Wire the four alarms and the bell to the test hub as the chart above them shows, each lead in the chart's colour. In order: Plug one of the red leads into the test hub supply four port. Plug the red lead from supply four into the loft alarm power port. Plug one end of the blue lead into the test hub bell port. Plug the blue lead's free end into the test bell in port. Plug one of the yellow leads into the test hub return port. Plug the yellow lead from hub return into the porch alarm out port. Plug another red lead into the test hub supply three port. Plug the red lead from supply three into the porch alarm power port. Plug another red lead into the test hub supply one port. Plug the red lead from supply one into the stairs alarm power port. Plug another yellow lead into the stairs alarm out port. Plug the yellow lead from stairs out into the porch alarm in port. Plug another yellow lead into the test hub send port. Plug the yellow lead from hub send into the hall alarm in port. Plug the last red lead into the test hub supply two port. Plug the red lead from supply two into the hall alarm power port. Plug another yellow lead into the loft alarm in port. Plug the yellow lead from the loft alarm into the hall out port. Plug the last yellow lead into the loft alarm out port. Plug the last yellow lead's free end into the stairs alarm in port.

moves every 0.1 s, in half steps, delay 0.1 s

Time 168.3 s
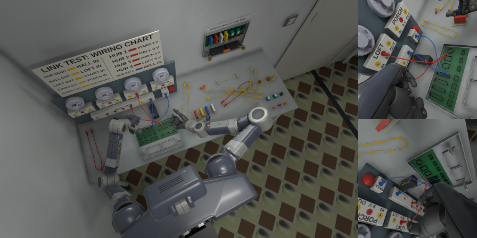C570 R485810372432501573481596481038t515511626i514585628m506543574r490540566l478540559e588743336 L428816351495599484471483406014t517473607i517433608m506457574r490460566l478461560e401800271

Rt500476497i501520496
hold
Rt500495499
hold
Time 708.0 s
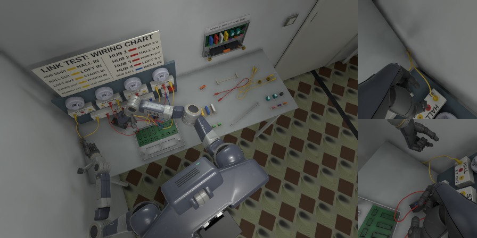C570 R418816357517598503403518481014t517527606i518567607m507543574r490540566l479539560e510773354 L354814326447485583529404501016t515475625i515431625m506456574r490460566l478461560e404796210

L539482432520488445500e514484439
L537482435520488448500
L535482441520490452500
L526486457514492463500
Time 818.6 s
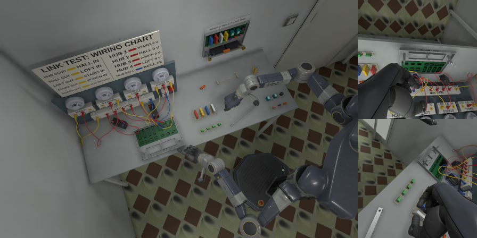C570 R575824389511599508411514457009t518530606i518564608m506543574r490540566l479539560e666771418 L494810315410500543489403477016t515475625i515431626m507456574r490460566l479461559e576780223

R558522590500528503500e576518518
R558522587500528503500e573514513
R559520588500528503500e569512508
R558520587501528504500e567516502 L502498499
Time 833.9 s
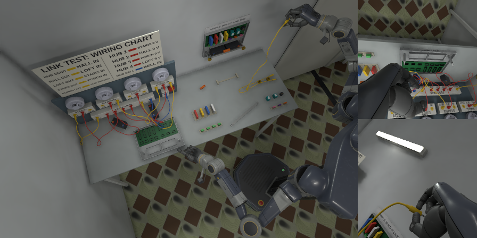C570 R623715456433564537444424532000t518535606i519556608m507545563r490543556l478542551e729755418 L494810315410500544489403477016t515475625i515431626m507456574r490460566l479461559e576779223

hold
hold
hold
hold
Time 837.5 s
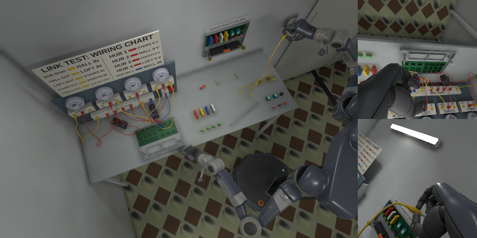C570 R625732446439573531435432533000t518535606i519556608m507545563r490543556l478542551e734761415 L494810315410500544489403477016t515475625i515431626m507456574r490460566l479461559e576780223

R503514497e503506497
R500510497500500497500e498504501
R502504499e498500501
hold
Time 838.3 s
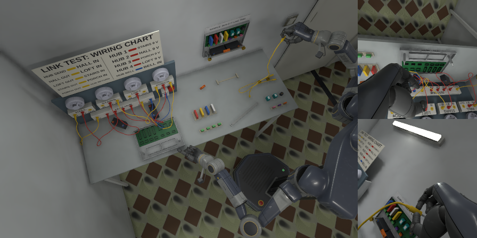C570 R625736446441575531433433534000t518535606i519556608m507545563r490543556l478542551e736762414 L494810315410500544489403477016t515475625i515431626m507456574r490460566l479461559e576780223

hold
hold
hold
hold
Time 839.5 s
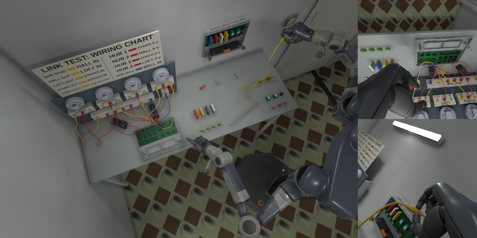C570 R625736446441575531433433534000t518535606i519556608m507545563r490543556l478542551e736762414 L511797332420500560484403480016t515475625i515431626m507456574r490460566l479461559e570770226

R496502493 L561448561500522500500
R491508489 L562448563500524500500
R480516482 L561448561500524500500
R473522476 L561446561503522500500
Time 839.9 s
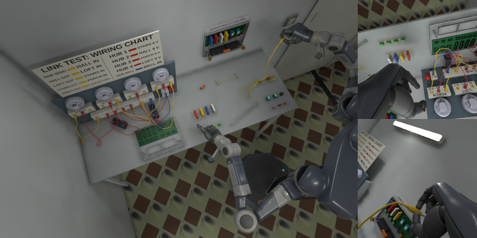C570 R623737445441575531433433534000t518535606i519556608m507545563r490543556l478542551e734762415 L524786347432501573481403483016t515475625i515431626m507456574r490460566l479461559e564762233

R466528471499496498500 L561446561503522500500
R459530469498494494500e476496515 L559448563500522500500
R452530464494488487500e467476519 L559448563500522500500
R444532460492480478500 L561448561500522500500
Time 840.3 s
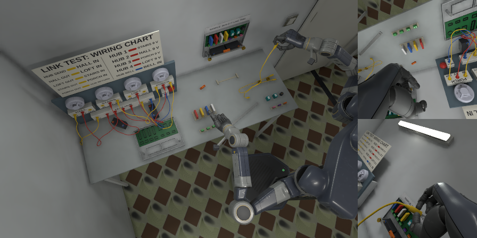C570 R614744439442577528430436532000t518535606i519556608m507545563r490543556l478542551e729761418 L538774362445500584478403486016t515475625i515431626m507456574r490460566l479461559e559755243

R439532460491474474500 L561448561500524500500
R435532465492472471500t501511496i503486489 L559448563500524500500
R428526482492474468500 L559446563501522502500e488474564
R421522498492476468500 L559448563501522502500e492470566
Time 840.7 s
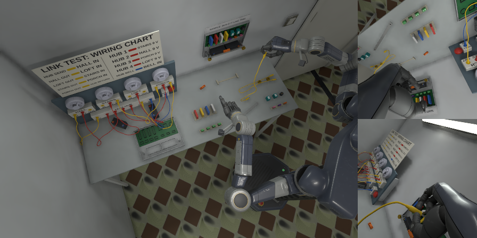C570 R603751431454588514415452522000t518535606i519556608m507545563r490543556l478542551e718756422 L550764374459501591476403490016t515475625i515431626m507456574r490460566l479461559e556751253

R415518516495478468500 L559450560500522500500e495476566
R413516527497478468500 L561450559502522499500e498482567
R424514518498478466500 L566460552502518499500e502480566
R442516499497476461500 L574470546501514502500e505476560
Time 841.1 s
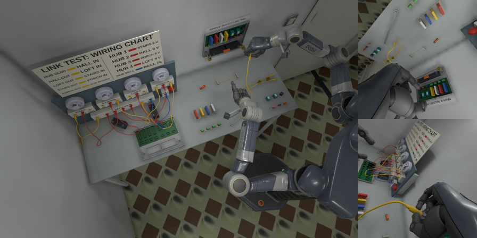C570 R583757435480598502402480505000t518535606i519556608m507545563r490543556l478542551e684744424 L566752391476500597474404494016t515475625i515431626m507456574r490460566l479461559e555743271

R470518473497474458500 L586484533501508502500e509474555
R494518455497474458500 L595498521e511476551
R506512457499480467500 L594502514500502500500e512476547
R507508468499488480500 L585502513e514478545
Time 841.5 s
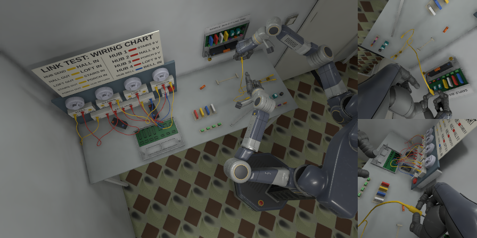C570 R578761428511599498402510486000t518535606i519556608m507545563r490543556l478542551e665737416 L585750398481500598474403495016t515475625i515431626m507456574r490460566l479461559e558737282

R506504485500494490500 L563502510e512486537
R505502496 L539502507e507494525
L518500503e504498515
L506498498e501500504
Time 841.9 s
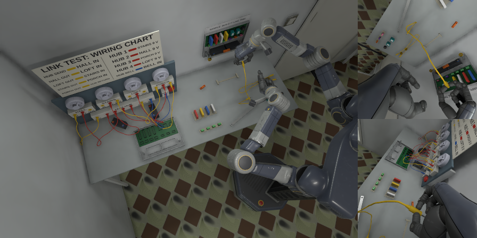C570 R579762426517598498403517481000t518535606i519556608m507545563r490543556l478542551e663737415 L596750400481500598474403495016t515475625i515431626m507456574r490460566l479461559e560734288

hold
hold
hold
hold
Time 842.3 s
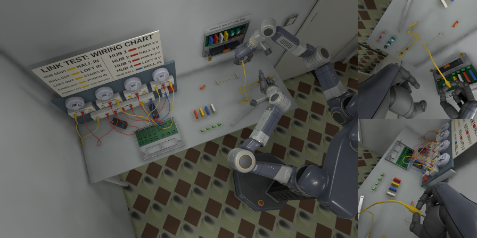C570 R579762426517598498403517482000t518535606i519556608m507545563r490543556l478542551e663737415 L597750400481500598474403495016t515475625i515431626m507456574r490460566l479461559e560734288

hold
hold
hold
hold
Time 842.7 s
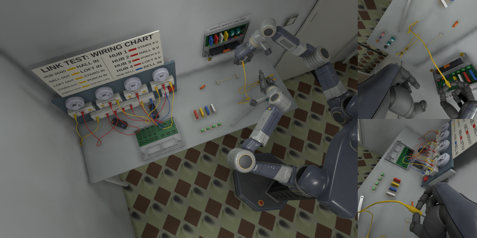C570 R579762426517598498403517482000t518535606i519556608m507545563r490543556l478542551e663737415 L597750400481500598474403496016t515475625i515431626m507456574r490460566l479461559e560734288

hold
hold
hold
L494506508503500500500
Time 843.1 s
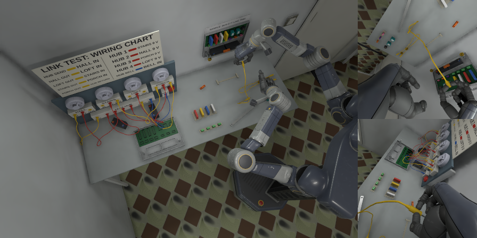C570 R579762426517598498403517482000t518535606i519556608m507545563r490543556l478542551e663737415 L597750400481500598474403496016t515475625i515431626m507456574r490460566l479461559e560734288

L485514520507502502500
L476528530511502501500
L468538539515504503500
L465538539515504503500
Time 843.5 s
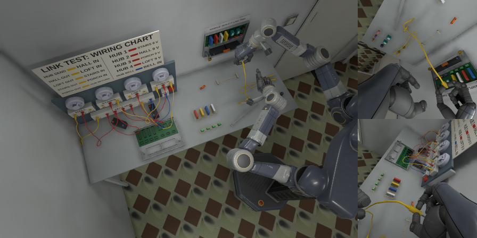C570 R579762426517598498403517482000t518535606i519556608m507545563r490543556l478542551e663737415 L592755406483494598475404490016t515475625i515431626m507456574r490460566l479461559e558742289

L464532535513504503500e495536504
L462520526e498524504
L463510518503500500500e498516501
L473504517
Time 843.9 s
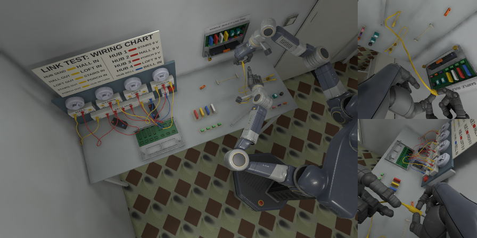C570 R579762426517598498403517482000t518535606i519556608m507545563r490543556l478542551e663737415 L584760414485487598476404483016t515475625i515431626m507456574r490460566l479461559e558748290

L481500518
L491498515
L498498510
hold
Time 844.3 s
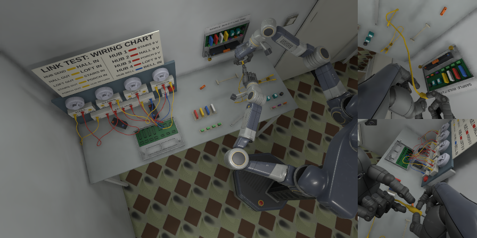C570 R579762426517598498403517482000t518535607i519556608m507545563r490543556l478542551e663737415 L580761417485486598476404483016t515475625i515431626m507456574r490460566l479461559e558748292

R502498496
L503498497
hold
hold
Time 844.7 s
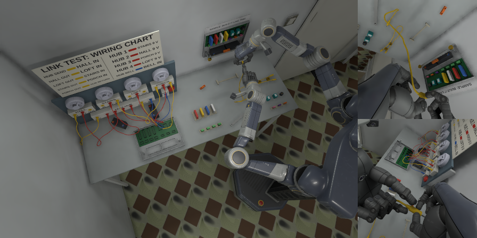C570 R579762426517598498403517482000t518535606i519556608m507545563r490543556l478542551e663737415 L580761418485486598476404483016t515475625i515431626m507456574r490460566l479461559e558748293

hold
L503498497t500495500i500506500
L505498496i501506500
L506498495t500495500i501507500
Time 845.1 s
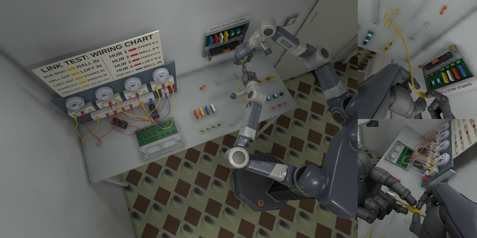C570 R579762426517598498403517482000t518535607i519556608m507545563r490543556l478542551e663737415 L580761418485486598476404483011t515472625i515435626m507456574r490460566l479461559e558748293

Lt500495500i501507500
Lt500495500i501506500
L500498497t500495500i501507500
Lt500495500i501507500
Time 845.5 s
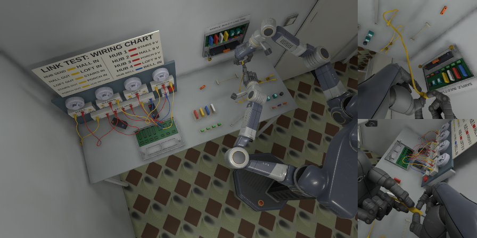C570 R579762426517598498403517482000t518535606i519556608m507545563r490543556l478542551e663737415 L580761418485486598476404483002t515466625i516442626m507456574r490460566l479461559e558748293

Lt500495500
Lt500495500i500501499
Lt500496499i501508498
Lt501491497i502513496m500500497r500500497l500500498
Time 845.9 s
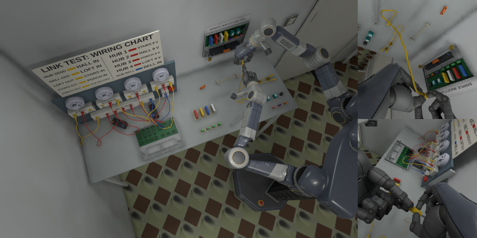C570 R579762426517598498403517482000t518535607i519556608m507545563r490543556l478542551e663737415 L580761418485486598476404483000t515463625i516445626m507456574r490460566l479461559e558748292

Lt501489496i502514495l501500497
Li502513496m500500497r500500497
Lt500492498i501510497m500500497r500500497l501499497
Lt500493498i501509497m500500497r500500497
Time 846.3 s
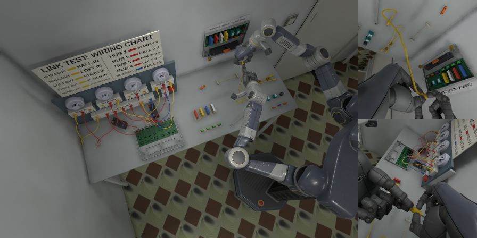C570 R579762426517598498403517482000t518535607i519556608m507545563r490543556l478542551e663737415 L580761418485486598476404483000t515463625i516446626m507456571r490460563l479461557e558748293

Lm500500497r500499498
Ll500500499
Lr500499499
hold
